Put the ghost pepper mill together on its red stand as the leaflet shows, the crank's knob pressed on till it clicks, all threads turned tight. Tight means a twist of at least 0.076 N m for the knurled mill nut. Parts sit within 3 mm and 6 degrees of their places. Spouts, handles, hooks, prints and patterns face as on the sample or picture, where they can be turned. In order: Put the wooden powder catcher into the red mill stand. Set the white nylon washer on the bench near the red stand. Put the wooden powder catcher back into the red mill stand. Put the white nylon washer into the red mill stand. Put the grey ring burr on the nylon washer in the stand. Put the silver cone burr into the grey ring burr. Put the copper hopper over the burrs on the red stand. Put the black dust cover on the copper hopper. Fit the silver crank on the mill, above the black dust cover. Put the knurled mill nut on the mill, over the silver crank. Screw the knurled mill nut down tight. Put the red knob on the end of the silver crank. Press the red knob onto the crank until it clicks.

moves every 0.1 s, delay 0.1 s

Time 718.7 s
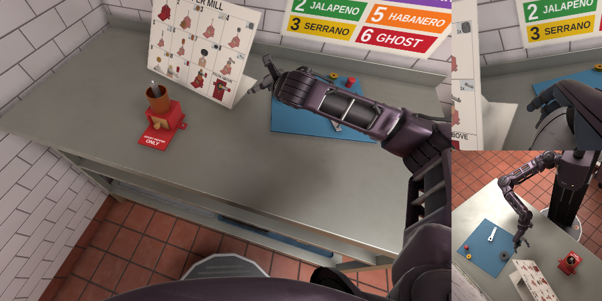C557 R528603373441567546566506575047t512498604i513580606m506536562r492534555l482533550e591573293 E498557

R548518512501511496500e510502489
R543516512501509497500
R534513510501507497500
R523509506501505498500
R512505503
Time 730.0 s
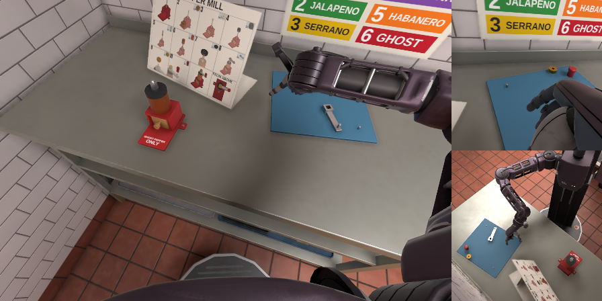C557 R548603368467586540583507555047t513499605i513580606m506536562r491534556l482533550e594553294 E498557

R581519480499529494500e517496481
R546510485500517496500e509496490
R518504493500508498500e503498496
hold
hold
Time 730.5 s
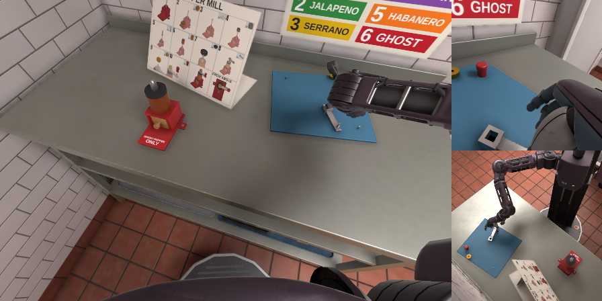C557 R585613361493588547599501513047t513499605i513580606m506536562r491534556l482533550e601551286 E498557

hold
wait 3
R498498499
hold
hold
hold
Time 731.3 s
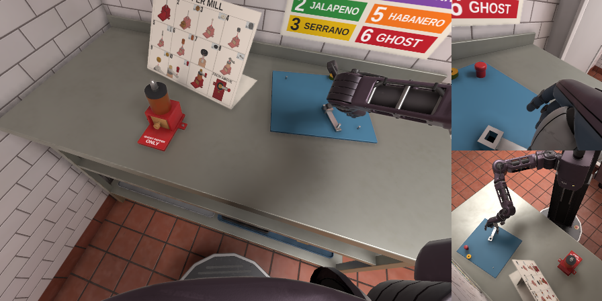C557 R585613361494588547599500512047t513499605i513580606m506536562r491534556l482533550e601551287 E498557

R499502502t500507500i500494500
R498505504t500511500i500489500
R497510508t500511500i500489500
R497514512t500510500i500490500
R497516513t500499500i500499500
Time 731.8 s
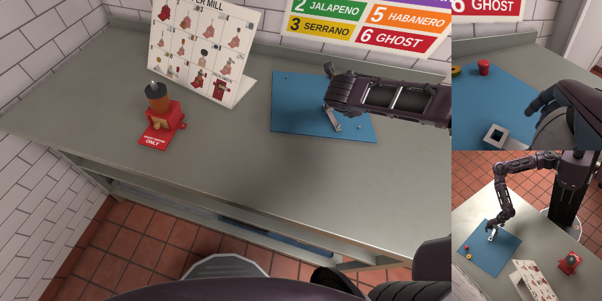C557 R585616364494588546599501512032t513509605i513570606m506536562r491534556l482533550e600552288 E498557

R497515511t500504499i500495499m500500499r500500499
R498513507t500502500i500496500m499500500r501500500
R499510503r501500500
R499507501t499500500i500499500m500500501r500500501
R499504500t500506499i500494499m501500500r499500500
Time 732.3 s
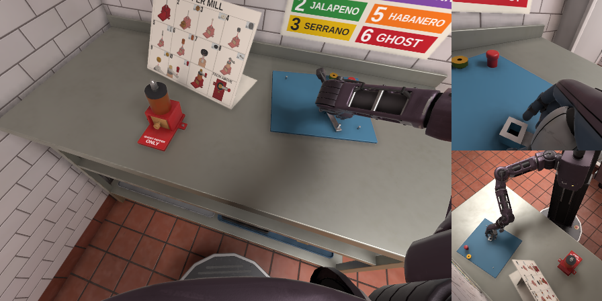C557 R584623368494588546599500512024t513513605i513564606m505536562r492534555l482533550e595556293 E498557

Rt500503500i500499500
Rt500504500i500496500
Rt499500500i500503500
Rm499500500
Rt500499500
Rt500504500i500496500
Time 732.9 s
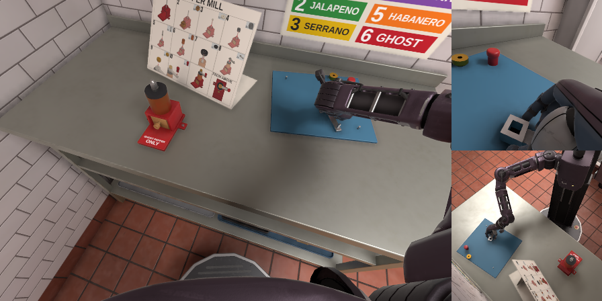C557 R584624368494588546599500513020t513516604i513562605m506536562r491534555l482533550e595557293 E498557

Ri499496500
Rt500505500
Rt500504500i500496500
Rt500504500i500496500
Ri500496500
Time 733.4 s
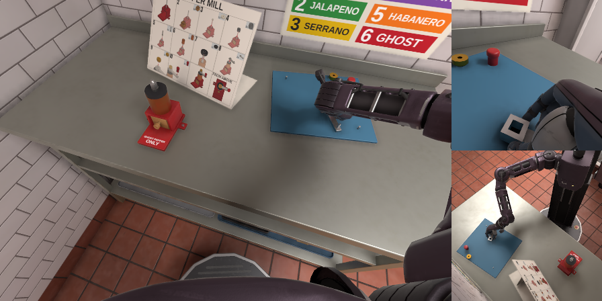C557 R584624368494588546599500512013t513521604i513559605m505536562r491534555l482533550e595557293 E498557

Rt500499500i500499500
Rt500509498i501491498m500500499r500500499
Rt502518494i503482494m500500498r500500497l501500498
Rt503525491i504476491m500500497
R499498499
R499496499i503476491m500500497r500500498l501500498
R499492499r500500498
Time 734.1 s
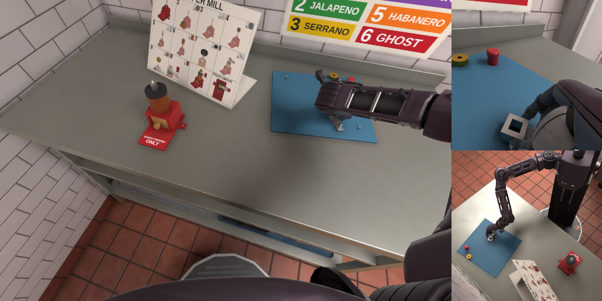C557 R584624368494588546599500512009t513524604i516556605m505536559r491533553l482533548e595557293 E498557

R499488499m501500497r500500498l500500498
R496482501500498500500t506523491i496477490r500500498l500500498
R491476505500496500500t509523491m500500497r500500498
R484473509500493501500e499486502
R475472513500489502500t509524491i503478492r500501498l500501498e497486504
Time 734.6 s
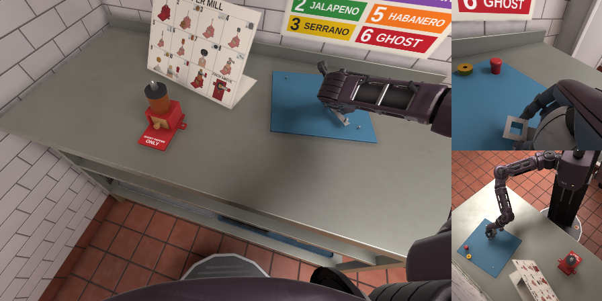C557 R583617369492588546599501515010t510523604i513555605m506536556r492533550l482533545e596554292 E498557

R468473514500485503500t504525491i504479492m500501499e494487506
R462474514500482503500e493489507
R457475513500481503500t498524491i504478491m500501499r500501499l500501499e491488508
R452476511499481503500
R449478508499482502500
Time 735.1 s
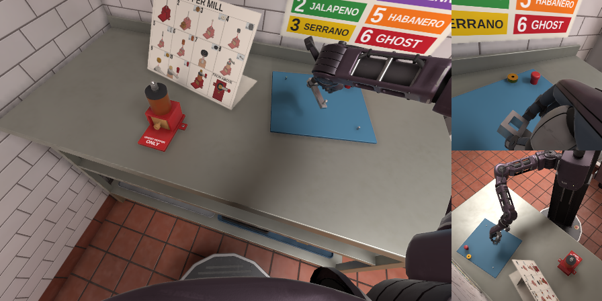C557 R565604376476588542591505541010t518524604i514556605m505537553r492534548l482534543e593547296 E498557

R447479506499482502500
R446481503499483501500e481488513
R445482500499484500500t499523491i504477491r500501499
R445482498499485499500
R445482496499486499500
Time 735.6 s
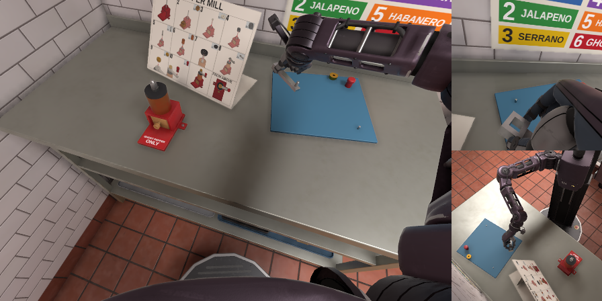C557 R535592379462588529572508569010t516524604i512556605m505537553r492535547l482535543e581541304 E498557

R445482494499487499500e473489513
R444483492499487498500e470488513
R444484490500488498500e468488512
R444484488500489498500
R444486487500489497500t499523491r500501500
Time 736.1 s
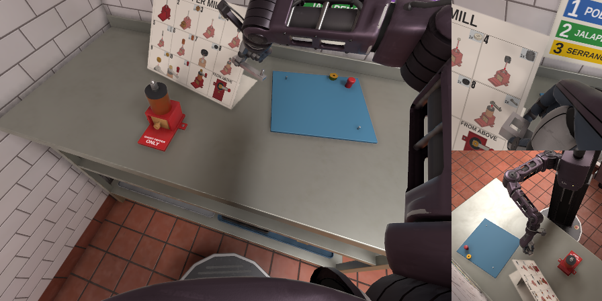C557 R509585376460589519556507582010t515524604i512556605m505537553r492536547l482535543e569536309 E498557

R444486485500490497500
R444487484501491497500e460488506
R445489482501492496500e457482502
R446494481502492496500e455484500
R447499480502493497500e457492499
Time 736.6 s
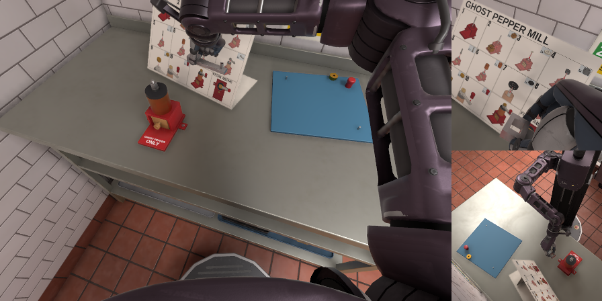C557 R480578369462592513542504591010t513524604i513556605m505537553r492536547l482535543e549530313 E498557

R453504481501494497500
R462508484501496498500
R473509488501497499500
R484507492501498499500
R493505496
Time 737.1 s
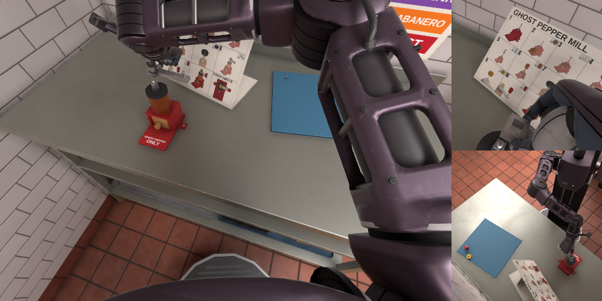C557 R458581360466593511532500595010t512524604i513556605m505537553r492536547l482535543e529530312 E498557

R498502498
hold
hold
hold
hold
hold
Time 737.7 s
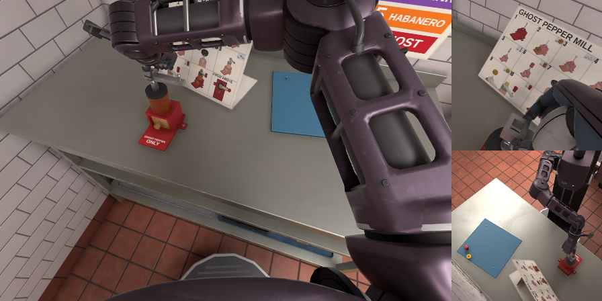C557 R457582360466593512532500595010t512524604i513556605m505537553r492536547l482535543e529531313 E498557

hold
R500503497500502498500e498507501
R499507496500503497500e495512502
R498510497e496512502
R499511499e498513503
R500512499e500510502
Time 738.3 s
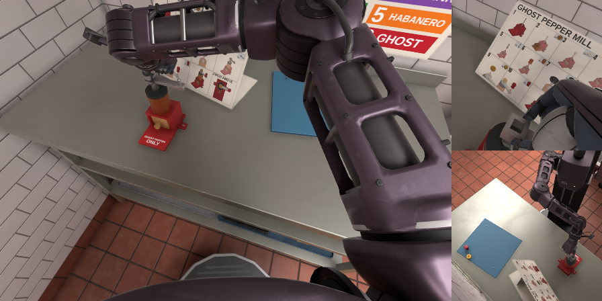C557 R457585359469594512535499594010t512524604i513556605m505537553r492536547l482535543e527534313 E498557

R500512499e500507501
R500510498e501507501
R500508498e500510502
R500504499e500509502
Re500504501
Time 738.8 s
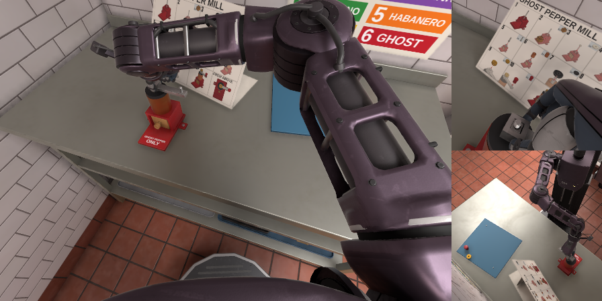C557 R457591359469594512534499594010t512524604i513556605m505537553r492536547l482535543e528539314 E498557

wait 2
Rt502518494i503482493
R500499499t501506499i501494499
R500498499t500499500i500501500
R501496499t500497500i500503500
R505492500t500495500i500505500
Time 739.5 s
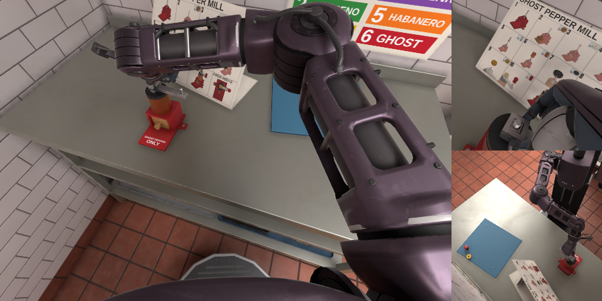C557 R457591359469594512534499594013t513522604i513558605m505537553r492536547l482535543e528540314 E498557

R511488502t500489500i500509500m500499504r500498502l500499503e511486499
R522485506500500502500i500507500m500500505r500499503e520476498
R532483509500500503500i500504500m500500505r500498506l501498505e530473497
R543484511499500504500t500499500m500500505r500499504l500499502e542480497
R550486511498501505500m500500504e550491497
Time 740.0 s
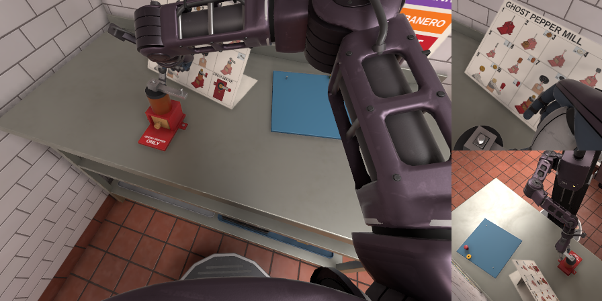C557 R468584362466593512534500594027t513512604i513566605m505537558r492534551l482533547e536532314 E498557

R554488510497501505500m500500504r500500502l500500501e554496494
R556488508497501505500m500500502e553498491
R557490505497502505500
R557492503496503505500r500500502l501500501
R556494502495503504500l500500501
